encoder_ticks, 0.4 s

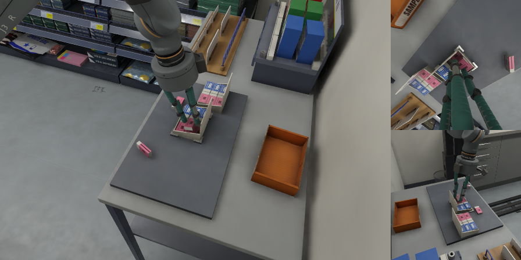R joints 11 10 53 98 -37 27 89, 599 -248 919, 6 -24 -97, -100 0 -7, 29. Torso joints 868. Camera 122 -396 1483, 60 17 -78, 31 -95 4
2178,2165,2648,3162,1629,2356,3057,29,868

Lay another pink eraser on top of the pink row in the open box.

2125,2252,2652,3224,1501,2226,3223,27,868
